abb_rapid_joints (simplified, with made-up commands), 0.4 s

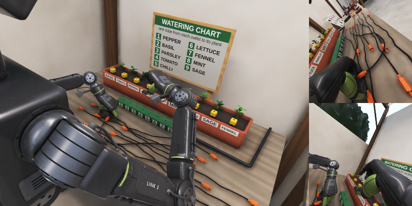R joints 35 28 -23 103 97 -53 -31, 495 -28 253, 13 76 -64, 36 57 74, 23, tips 15 20 125, 15 73 126, 6 44 74, -10 40 66, -21 39 59. L joints 33 36 -37 93 73 -74 -47, 464 151 1, 0 1 -100, -22 97 1, 18, tips 16 -20 107, 18 -61 108, 6 -44 74, -10 -40 66, -22 -39 60. Torso joints 414. Base. Camera -97 -470 664, 70 45 -56, 58 -81 8
T_ROB_R: MoveAbsJ [35.5,27.6,-22.5,103.2,96.6,-52.7,-31.3], v10, fine, tool0;
T_ROB_R: g_MoveTo 23.2;
T_ROB_R: Set_thumb [14.6,20.1,124.6];
T_ROB_R: Set_index [14.9,73.0,125.8];
T_ROB_R: Set_middle [6.1,43.6,74.4];
T_ROB_R: Set_ring [-9.8,40.2,66.0];
T_ROB_R: Set_little [-21.2,39.0,59.4];
T_ROB_L: MoveAbsJ [33.5,35.9,-37.4,92.6,73.3,-74.1,-46.8], v10, fine, tool0;
T_ROB_L: g_MoveTo 17.9;
T_ROB_L: Set_thumb [15.9,-19.6,106.7];
T_ROB_L: Set_index [17.9,-61.3,107.8];
T_ROB_L: Set_middle [6.5,-43.8,74.2];
T_ROB_L: Set_ring [-9.9,-40.3,65.8];
T_ROB_L: Set_little [-21.6,-39.1,59.6];
Set_torso [414.2];
Set_base [0.0,0.0,0.0];

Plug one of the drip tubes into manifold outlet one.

T_ROB_R: MoveAbsJ [35.5,27.7,-22.5,103.3,96.6,-52.7,-31.2], v10, fine, tool0;
T_ROB_R: Set_thumb [14.6,20.3,124.6];
T_ROB_R: Set_index [14.7,73.1,125.8];
T_ROB_R: Set_middle [6.0,43.5,74.5];
T_ROB_R: Set_ring [-9.8,40.2,66.1];
T_ROB_R: Set_little [-20.7,39.2,58.8];
T_ROB_L: MoveAbsJ [33.3,35.9,-37.4,92.6,73.3,-73.8,-46.9], v10, fine, tool0;
T_ROB_L: g_MoveTo 14.7;
T_ROB_L: Set_thumb [16.2,-19.3,106.7];
T_ROB_L: Set_index [18.3,-53.4,107.9];
T_ROB_L: Set_middle [6.4,-43.8,74.3];
T_ROB_L: Set_ring [-10.2,-40.4,65.6];
T_ROB_L: Set_little [-21.4,-39.1,59.7];
Set_base [-0.2,-0.1,0.0];
